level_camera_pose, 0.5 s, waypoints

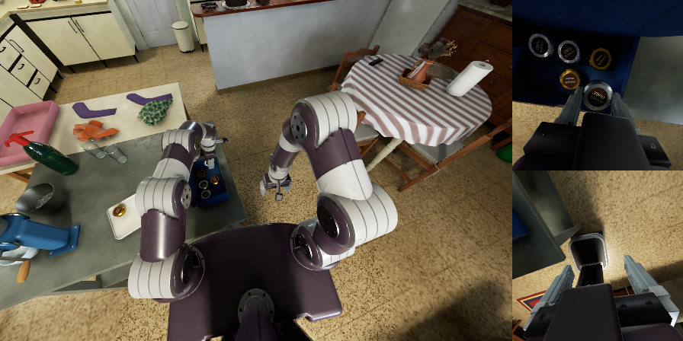R 81 686 326, 0 100 0, 99 0 17, 94. L -249 756 526, -16 99 -6, -35 0 94, 53. Base. Camera 855, 0 85 53, 100 0 0
R520671331500600500599500517094 L438689382484599494465500594053 B500500500

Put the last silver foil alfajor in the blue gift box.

L438707381484599494465500594063 B500500499
